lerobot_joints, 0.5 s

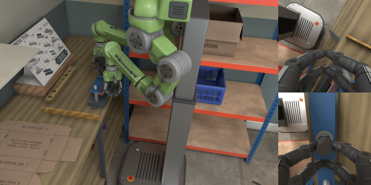R joints -14 -48 87 73 59 -146 74, 376 -121 161, 0 0 -100, 100 -1 0, 20, tips 18 -18 146, 18 18 146, -18 5 146, -18 -6 145. L joints -31 -64 71 108 114 155 -11, 252 97 162, 0 0 -100, 91 41 0, 0, tips 18 8 145, 18 -5 146, -18 -6 146, -18 7 146. Torso joints 766. Base. Camera -55 1106 985, 13 -78 -62, -98 -19 3
{"right_j1.pos": -14.5, "right_j2.pos": -48.3, "right_j3.pos": 87.0, "right_j4.pos": 73.4, "right_j5.pos": 58.7, "right_j6.pos": -146.2, "right_j7.pos": 73.6, "right_grip.pos": 16, "right_thumb_x.pos": 18.3, "right_thumb_y.pos": -18.4, "right_thumb_z.pos": 146.1, "right_index_x.pos": 18.4, "right_index_y.pos": 17.9, "right_index_z.pos": 146.2, "right_middle_x.pos": -18.4, "right_middle_y.pos": 5.1, "right_middle_z.pos": 145.5, "right_ring_x.pos": -18.4, "right_ring_y.pos": -5.7, "right_ring_z.pos": 145.4, "left_j1.pos": -30.5, "left_j2.pos": -63.8, "left_j3.pos": 71.2, "left_j4.pos": 108.0, "left_j5.pos": 114.1, "left_j6.pos": 154.6, "left_j7.pos": -10.9, "left_grip.pos": 0, "left_thumb_x.pos": 18.4, "left_thumb_y.pos": 8.4, "left_thumb_z.pos": 145.3, "left_index_x.pos": 18.4, "left_index_y.pos": -4.6, "left_index_z.pos": 146.4, "left_middle_x.pos": -18.4, "left_middle_y.pos": -6.1, "left_middle_z.pos": 145.9, "left_ring_x.pos": -18.4, "left_ring_y.pos": 6.9, "left_ring_z.pos": 146.0, "t1.pos": 765.9, "forward.pos": 0.0, "left.pos": 0.0, "turn_left.pos": 0.0}

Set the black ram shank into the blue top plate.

{"right_j1.pos": -17.6, "right_j2.pos": -51.8, "right_j3.pos": 87.2, "right_j4.pos": 76.3, "right_j5.pos": 57.9, "right_j6.pos": -145.5, "right_j7.pos": 141.2, "right_grip.pos": 4, "right_thumb_x.pos": 18.3, "right_thumb_y.pos": -7.3, "right_thumb_z.pos": 142.1, "right_index_x.pos": 18.4, "right_index_y.pos": 0.6, "right_index_z.pos": 140.0, "right_middle_x.pos": -18.4, "right_middle_y.pos": -10.0, "right_middle_z.pos": 138.2, "right_ring_x.pos": -18.4, "right_ring_y.pos": 9.4, "right_ring_z.pos": 138.1, "left_j1.pos": -30.5, "left_j2.pos": -63.7, "left_j3.pos": 71.1, "left_j4.pos": 108.0, "left_j5.pos": 114.2, "left_j6.pos": 154.6, "left_j7.pos": -10.9, "left_grip.pos": 0, "left_thumb_x.pos": 18.4, "left_thumb_y.pos": 5.5, "left_thumb_z.pos": 144.4, "left_index_x.pos": 18.4, "left_index_y.pos": -1.4, "left_index_z.pos": 144.3, "left_middle_x.pos": -18.4, "left_middle_y.pos": -2.4, "left_middle_z.pos": 144.0, "left_ring_x.pos": -18.4, "left_ring_y.pos": 2.9, "left_ring_z.pos": 144.5, "t1.pos": 766.2, "forward.pos": 0.0, "left.pos": 0.2, "turn_left.pos": 0.0}
